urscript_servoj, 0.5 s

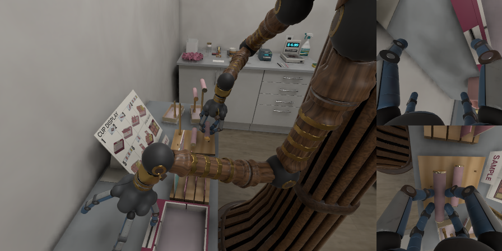R joints 82 63 -141 140 21 -80 118, 358 -226 95, 22 2 -97, 73 -67 16, 40, tips 0 -29 178, 30 1 178, 1 31 178, -28 -1 178. L joints 78 -10 -61 120 -4 -87 -7, 604 338 118, 46 8 -88, -86 -22 -47, 195, tips 0 110 179, 110 0 179, 0 -110 179, -110 0 179. Torso joints 541. Base. Camera 352 667 719, 11 -82 -56, -99 -14 2
servoj([1.4300, 1.0925, -2.4668, 2.4432, 0.3716, -1.4033, 2.0527]) # right
rq_move(202) # right
set_thumb([0.000, -0.029, 0.178]) # right
set_index([0.030, 0.001, 0.178]) # right
set_middle([0.001, 0.031, 0.178]) # right
set_ring([-0.028, -0.001, 0.178]) # right
servoj([1.3602, -0.1771, -1.0567, 2.0887, -0.0729, -1.5117, -0.1209]) # left
rq_move(0) # left
set_thumb([0.000, 0.110, 0.179]) # left
set_index([0.110, 0.000, 0.179]) # left
set_middle([0.000, -0.110, 0.179]) # left
set_ring([-0.110, 0.000, 0.179]) # left
set_torso([0.541])
set_base([0.000, 0.000, 0.0000])

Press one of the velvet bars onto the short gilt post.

servoj([1.4075, 1.2218, -2.1346, 2.5029, 0.7094, -1.4548, 1.9657]) # right
rq_move(221) # right
set_thumb([0.000, -0.022, 0.175]) # right
set_index([0.018, -0.003, 0.173]) # right
set_middle([-0.002, 0.021, 0.174]) # right
set_ring([-0.016, 0.002, 0.173]) # right
servoj([1.3603, -0.1780, -1.0556, 2.0889, -0.0727, -1.5114, -0.1224]) # left
set_base([0.000, 0.000, 0.0002])
